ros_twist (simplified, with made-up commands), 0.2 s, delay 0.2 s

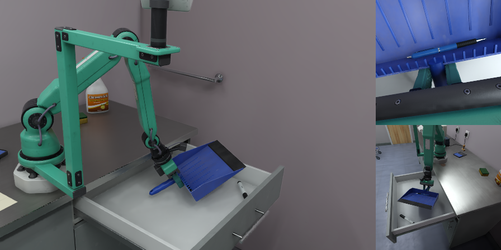R 400 -225 58, 45 -25 -86, -47 -88 1, 22. Camera -476 -976 758, 71 59 -38, 65 -76 5

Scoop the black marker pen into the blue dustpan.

twist: {linear: {x: 0.020, y: -0.002, z: 0.037}, angular: {x: -0.13, y: -0.20, z: -0.02}}
gripper: {position: 0.000}
